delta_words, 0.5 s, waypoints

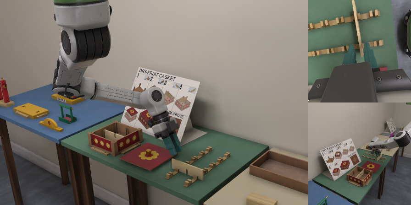R 39 720 1376, 35 88 -31, -67 0 -74, 22. Base. Camera 810, -2 35 94, 100 6 0

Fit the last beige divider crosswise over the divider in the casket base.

R right 10 down 40 near 9 B500500500
